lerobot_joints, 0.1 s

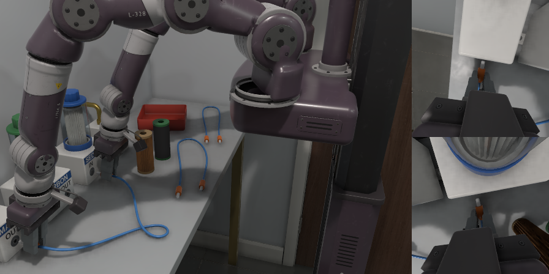R joints -38 76 4 73 -24 19 60, 481 104 835, 21 0 -98, 0 -100 0, 14. L joints 29 66 14 81 40 9 -68, 484 396 837, 22 0 -98, 0 -100 0, 14. Torso joints 824. Base. Camera -32 875 1382, 26 -86 -44, -96 -30 0
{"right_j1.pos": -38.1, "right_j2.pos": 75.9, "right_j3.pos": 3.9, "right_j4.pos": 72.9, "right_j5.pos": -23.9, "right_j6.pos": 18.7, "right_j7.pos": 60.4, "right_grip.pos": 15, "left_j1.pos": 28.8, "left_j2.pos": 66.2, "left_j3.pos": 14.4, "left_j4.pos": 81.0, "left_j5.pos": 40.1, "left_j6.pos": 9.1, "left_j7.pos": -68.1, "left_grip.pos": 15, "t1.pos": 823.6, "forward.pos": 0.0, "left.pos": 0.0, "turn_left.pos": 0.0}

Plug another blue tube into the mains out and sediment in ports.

{"right_j1.pos": -38.0, "right_j2.pos": 76.0, "right_j3.pos": 3.6, "right_j4.pos": 72.5, "right_j5.pos": -23.2, "right_j6.pos": 19.3, "right_j7.pos": 59.5, "right_grip.pos": 0, "left_j1.pos": 28.7, "left_j2.pos": 67.7, "left_j3.pos": 11.6, "left_j4.pos": 82.0, "left_j5.pos": 36.3, "left_j6.pos": 9.4, "left_j7.pos": -64.3, "left_grip.pos": 0, "t1.pos": 823.6, "forward.pos": -0.2, "left.pos": -0.1, "turn_left.pos": 0.0}
